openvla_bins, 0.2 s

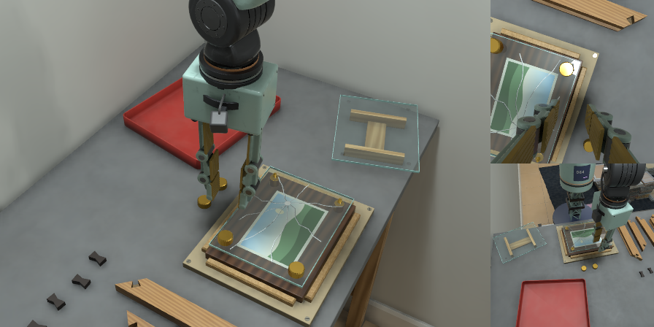R -27 42 999, -3 73 68, -94 -25 22, 44. Camera 808, 2 -74 -68

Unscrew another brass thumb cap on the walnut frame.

148 144 110 127 171 167 64
